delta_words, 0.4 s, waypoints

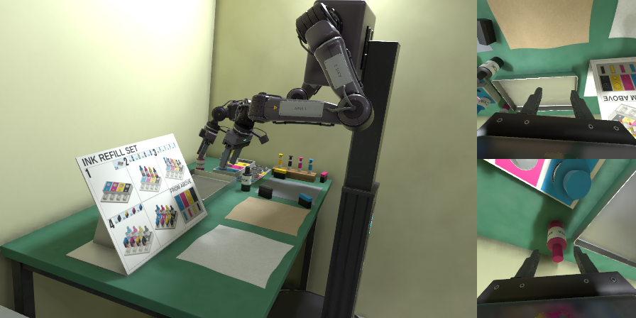R -144 405 1627, -36 93 -7, 18 0 -98, 65. L -9 329 1235, -29 94 18, -53 0 -85, 55. Base. Camera 499, 2 25 97, 100 -9 0

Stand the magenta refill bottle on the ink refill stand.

R left 1 down 36 near 1 L right 0 B500500500
